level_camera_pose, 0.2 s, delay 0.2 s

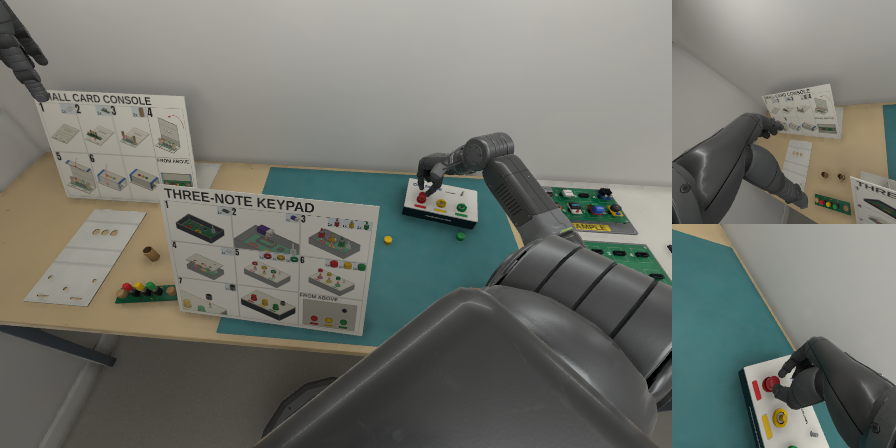R 247 558 549, 0 100 0, -45 0 89, 4, tips 15 33 124, 16 59 126, 6 44 74, -10 40 66, -22 39 59. L -400 177 387, 0 100 0, 57 0 -82, 96, tips 15 12 123, 21 -106 124, 4 -106 125, -13 -107 122, -28 -104 102. Base. Head -35 52. Camera 644, 0 79 61, 100 0 0
R562640387500600500455500589004t500500500i500500500m500500500r500500500l500500500 L400544347500600500557500418096t500500500i500500500m500500500r500500500l500500500 B500500500 E500500

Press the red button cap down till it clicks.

R562641387500600500455500589000t500508500i501492500m500499499r500500499l501500499
